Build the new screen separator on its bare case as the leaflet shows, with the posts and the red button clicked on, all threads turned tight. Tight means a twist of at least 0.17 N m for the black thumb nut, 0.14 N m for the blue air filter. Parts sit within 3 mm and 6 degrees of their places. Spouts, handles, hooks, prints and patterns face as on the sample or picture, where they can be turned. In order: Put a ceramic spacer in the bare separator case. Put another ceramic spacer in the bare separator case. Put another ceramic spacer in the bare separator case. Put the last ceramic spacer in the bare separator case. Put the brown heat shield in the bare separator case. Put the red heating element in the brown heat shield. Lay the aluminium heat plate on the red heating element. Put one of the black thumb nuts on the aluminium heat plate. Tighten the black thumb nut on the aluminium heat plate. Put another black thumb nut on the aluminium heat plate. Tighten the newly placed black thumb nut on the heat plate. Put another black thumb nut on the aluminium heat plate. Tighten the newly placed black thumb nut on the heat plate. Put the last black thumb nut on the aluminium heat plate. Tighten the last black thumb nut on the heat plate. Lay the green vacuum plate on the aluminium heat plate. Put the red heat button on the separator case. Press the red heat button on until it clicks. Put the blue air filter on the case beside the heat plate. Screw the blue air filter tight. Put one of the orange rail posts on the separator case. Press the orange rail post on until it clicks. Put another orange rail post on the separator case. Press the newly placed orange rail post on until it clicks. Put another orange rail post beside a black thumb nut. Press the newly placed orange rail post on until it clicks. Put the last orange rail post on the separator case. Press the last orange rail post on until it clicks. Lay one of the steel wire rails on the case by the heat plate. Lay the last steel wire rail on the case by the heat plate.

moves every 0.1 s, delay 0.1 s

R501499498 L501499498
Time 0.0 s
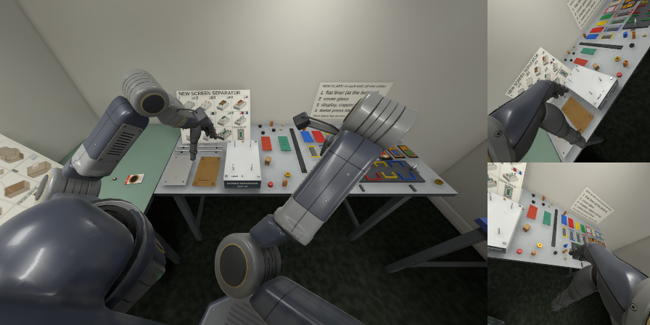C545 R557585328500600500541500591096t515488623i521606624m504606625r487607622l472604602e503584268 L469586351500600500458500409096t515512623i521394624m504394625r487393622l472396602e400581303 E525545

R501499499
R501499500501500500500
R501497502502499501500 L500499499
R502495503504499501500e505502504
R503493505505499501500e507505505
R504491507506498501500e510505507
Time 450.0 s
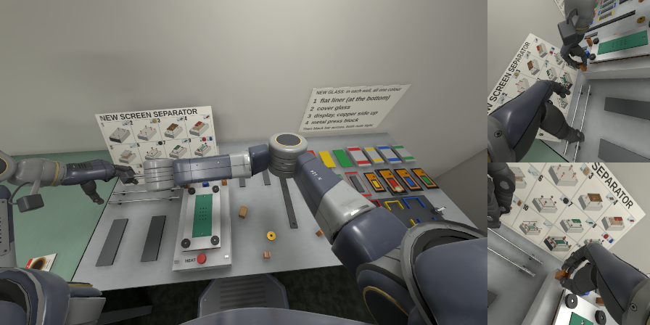C551 R447630327499600500488500599012t515531625i524558626m506559625r490541565l479539559e528579315 L403614310500600500431500428086t515504625i523403626m507403625r490460566l478461560e389606231 E494552

R501496499
R501495499t500505499i499495498l500501498
hold
R501497499
hold
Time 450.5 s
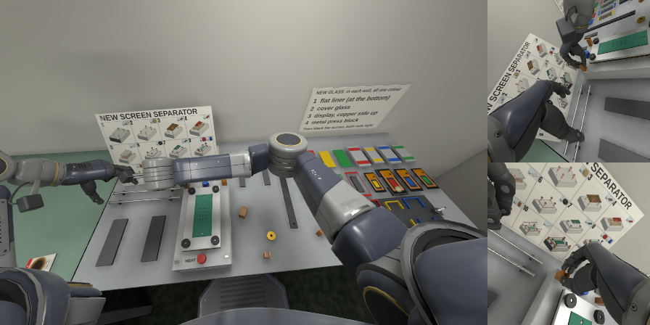C551 R447629327500600500488500599011t516533625i524558626m506558625r490540562l478540556e528579315 L403614309500600500431500428086t515504625i523403626m507403625r490460566l478461560e389606231 E494552

hold
R501497499t500503499i500498499
R501496499t500499500i500500501m500501500
R502495499500499500500t500498500i500502500m500502500
R503493498500498500500t500497500i500503500m500503500
R505490496500495500500t500496500i500504499m500504500
R508488494500492500500t500493500i500509500m500508500r500500501l500500501
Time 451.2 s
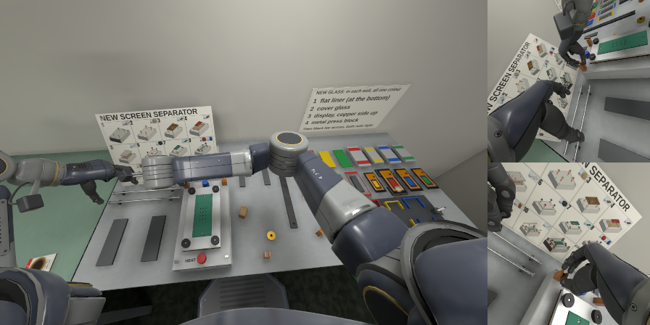C551 R447627327500600500487500599015t516530625i524560626m506560625r490540562l478540556e529578315 L403614309500600500431500428086t515504625i523403626m507403625r490460566l478461560e389606231 E494552

R512489491500488500500t500489500i499514500m500513500r500500502l500500502e519493507
R515491489500484500500
R516494488500482500500t500495499r500500502l500500502
R517497487500481500500i500501499r500500502
R516499487500482500500
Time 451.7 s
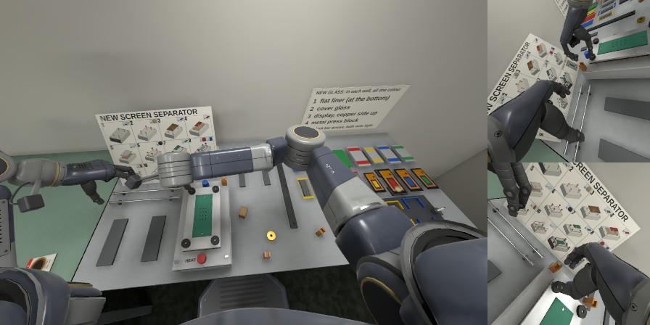C551 R452622323500600500466500594039t515519625i524574626m506574625r490540564l478540557e540576319 L403615310500600500431500428086t515504625i523403626m507403625r490460566l478461560e389607231 E494552

R516499487500482500500r500500501l501499501
R516499487499482500500e529498502
R516499488499482500500
R517499488500481500500
R517500487500481500500
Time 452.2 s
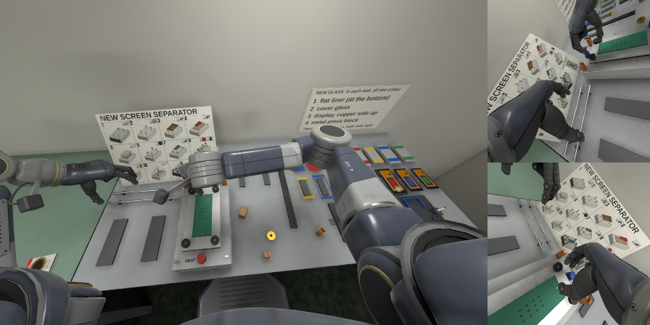C551 R462622316500600500433500575040t515519624i524574625m506575625r490540566l479539559e555576320 L403615310500600500431500428086t515504625i523403626m507403625r490460566l478461560e389606231 E494552

R516500487500482500500
R516500487500482500500
R516500488500482500500e526496496
R516499488500482500500
R517499487500481500500
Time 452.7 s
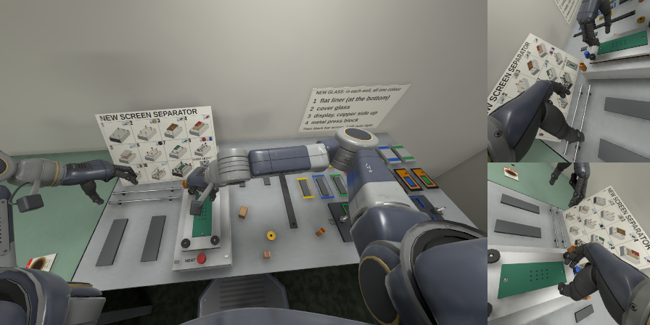C551 R470622309500600500412500547040t515519624i524574625m506575625r490540566l479539559e570576318 L403614310500600500431500428086t515504625i523403626m507403625r490460566l478461560e389606231 E494552

R517500487500481500500
R516500488500482500500
R516499488500482500500
R516500488499482500500
R516500488499481500500e516498493
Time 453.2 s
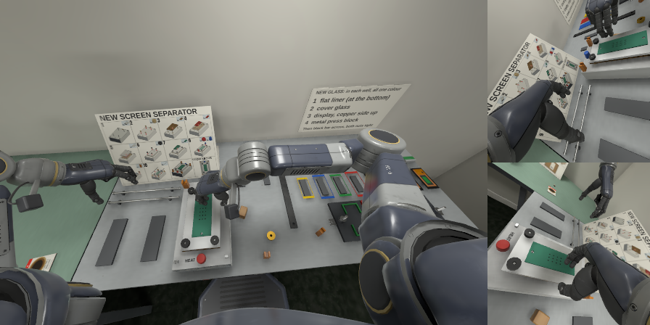C551 R478622303500600500401500513040t515519624i524574625m506575625r490540566l479539559e581576314 L403614310500600500431500428086t515504625i523403626m507403625r490460566l478461560e388606231 E494552

R516500487500481500500e514497494
R517500487500481500500
R517501487500481500500
R516502487500481500500
R516504487500481500500
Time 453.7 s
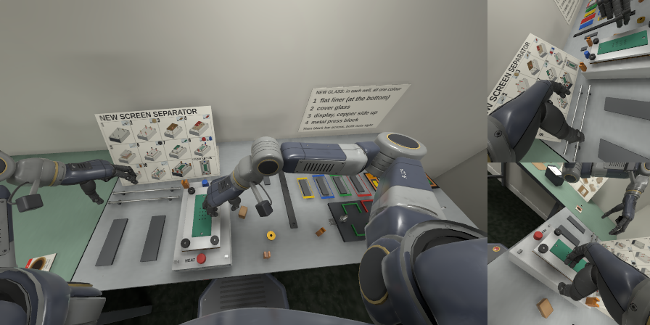C551 R486622297500600499402500481040t515519624i524574625m506575625r490540566l479539559e589576310 L403614310500600500431500428086t515504625i523403626m507403625r490460566l478461560e388606231 E494552

R516505488500482500500
R516505488500482500500
R516506487500481500500e505504496
R516507487500481500500e503502497
R516507488500481500500
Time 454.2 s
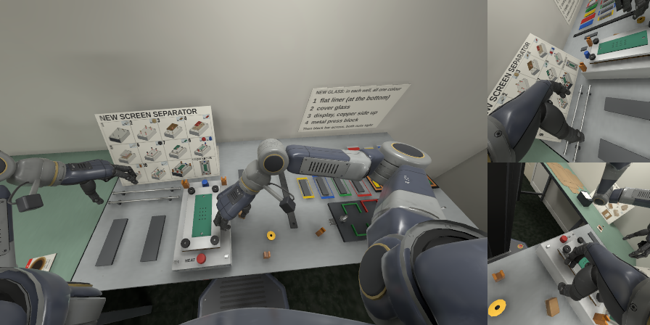C551 R494624290499600500414499448040t515519624i524574625m506575625r490540566l479539559e592580307 L403614310500600500431500428086t515504625i523403626m507403625r490460566l478461560e388606231 E494552

R516506488500482500500
R516506487500482500500
R516507487500482500500
R516507487500481500500
R516506487500481499500e497498503
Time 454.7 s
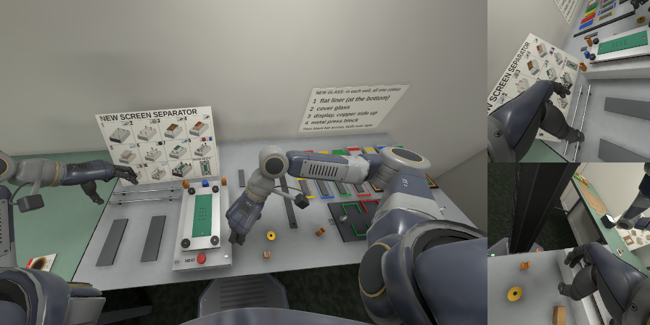C551 R504629283499600499440499420040t515519624i524574625m506575625r490540566l479539559e593582305 L403615310500600500431500428086t515504625i523403626m507403625r490460566l478461560e389606231 E494552

R516506487500481499500e497497504
R516506488500482500500e498499502
R516506488500482500500e498500502
R516506487500482500500e496500502
R516507487501482500500e496501502
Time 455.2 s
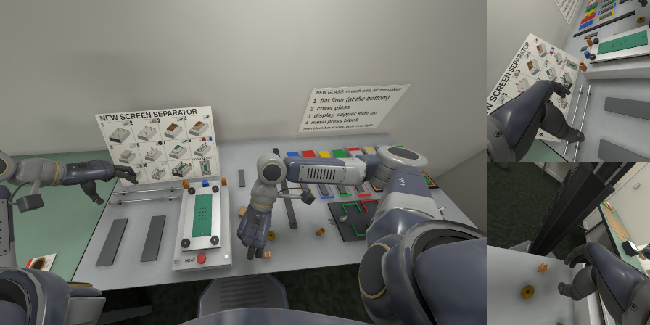C551 R512632277500600499472499404040t515519624i524574625m506575625r490540566l479539559e592582306 L403614310500600500431500428086t515504625i523403626m507403625r490460566l478461560e388606231 E494552

R515508489501483500500e495499503
R513509490500485500500
R510509492500489500500
R506509494500493500500
R503508497500496500500
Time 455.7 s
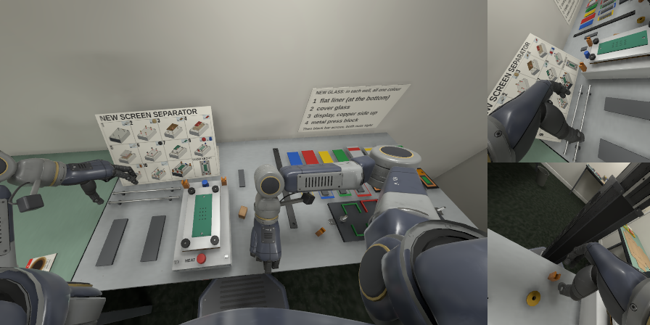C551 R519636271500600500500500400040t515519624i524574625m506575625r490540566l479539559e591582307 L403614310500600500431500428086t515504625i523403626m507403625r490460566l478461560e389606231 E494552

R502506498
hold
hold
hold
R500504500500501500500t500504500i500496500m500495500
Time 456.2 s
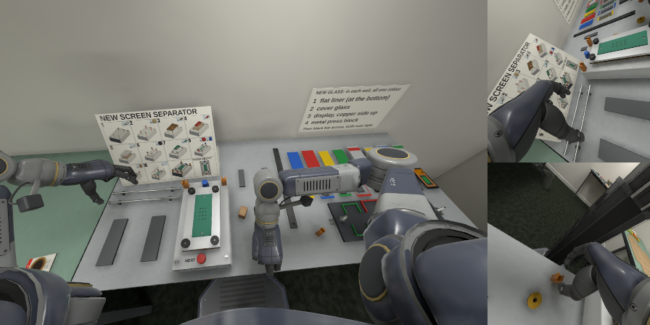C551 R520639270500600500505500400040t515519624i524574625m506575625r490540566l479539559e590584307 L403614310500600500431500428086t515504625i523403626m507403625r490460566l478461560e388606231 E494552

R500509500
R500514499500501500500t500504500i500496500m500495500
R500517499500501500500t500503500i500496500m500495500
R500514500500501500500t499503500i500496500m500495500
R501508500t499503500i500496500m500495500
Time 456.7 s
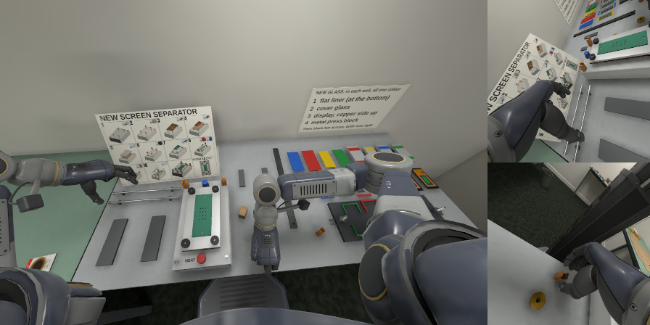C551 R520646271500600500503500400029t516524624i524568625m506567625r490540566l479539559e590586306 L403614310500600500431500428086t515504625i523403626m507403625r490460566l478461560e388606231 E494552

R501503499t500503500i500496500m500495500
Rt500504500i500496500m500495500
Rt500504500i500496500m500495500
Rt500504500i500496500m500495500
Rt500504500i500496500m500496500
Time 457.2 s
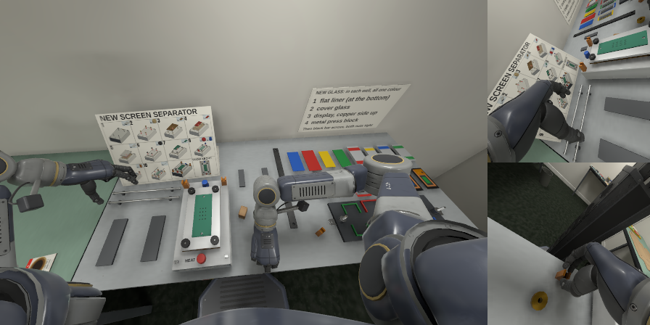C551 R520647271500600500503500400017t515529624i524562625m506559626r490540566l479539559e590587306 L403614310500600500431500428086t515504625i523403626m507403625r490460566l478461560e388606231 E494552

Rt500504500i500496500
Rt500502500i500496500
R500497499t500504499i500499499m500496498
R499492499t501510497i499497499m500494497r500500497l500500498
R494484498t501515495i499495498m499492496
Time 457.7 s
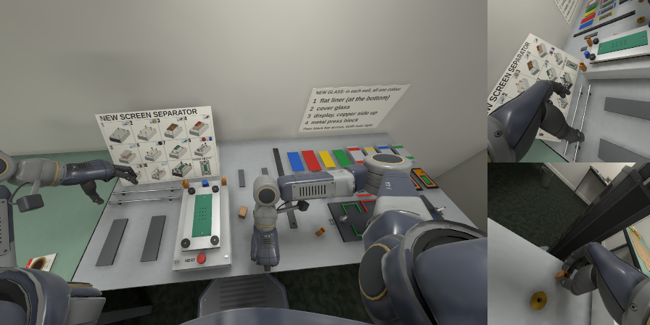C551 R520646271500600500503500400011t515531624i524558625m506557625r490540566l479539559e590587306 L403614310500600500431500428086t515504625i523403626m507403625r490460566l478461560e388606231 E494552

R487477498r500500497l501500497e485491512
R477472497500499500500t501514495i499493497m499491496r500500497e473490518
R468469496t501514496i499493498r500500497l501501498e462492520
R461470495500499500500m500491496r500500497l500500498e454492520
R457474495500499500500t501515495r500500497l500500498e450490518
